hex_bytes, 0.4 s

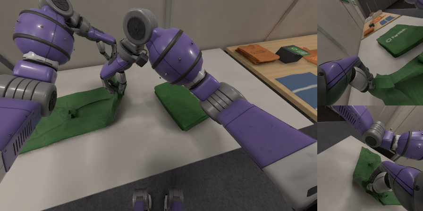R -143 289 276, 0 100 -1, -100 0 -8, 1, tips 15 49 122, 20 66 124, 4 64 125, -13 62 122. L -219 281 476, 0 100 0, -86 0 -52, 0, tips 15 -35 125, 22 -50 125, 7 -50 127, -13 -47 122. Base. Head 0 54. Camera 1254, 0 81 59, 100 0 0

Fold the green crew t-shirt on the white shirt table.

85D8F07148067FE7E5FFF8008008008008008008008008008008008007DF90470C8127F0835FFF800800800800800800800800800800800800800800800800800
